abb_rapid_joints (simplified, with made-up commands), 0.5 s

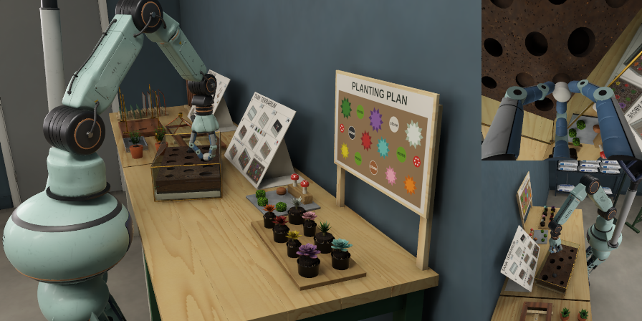R joints -35 32 104 -4 41 53, 405 287 116, 0 0 -100, 97 -26 0, 25, tips 0 -21 146, 18 10 146, -18 10 146. Torso joints 317. Base. Camera 60 -1293 626, 27 91 -32, 95 -30 -4
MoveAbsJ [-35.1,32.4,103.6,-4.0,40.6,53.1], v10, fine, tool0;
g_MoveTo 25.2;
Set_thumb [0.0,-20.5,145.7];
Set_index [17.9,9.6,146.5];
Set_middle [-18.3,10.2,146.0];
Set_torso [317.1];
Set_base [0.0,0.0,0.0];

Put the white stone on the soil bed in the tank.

MoveAbsJ [-35.0,35.2,104.0,-4.2,37.3,53.3], v60, fine, tool0;
g_MoveTo 10.8;
Set_thumb [0.0,-13.6,143.2];
Set_index [7.6,4.5,141.7];
Set_middle [-8.4,5.2,141.6];
Set_base [-0.1,0.0,0.0];
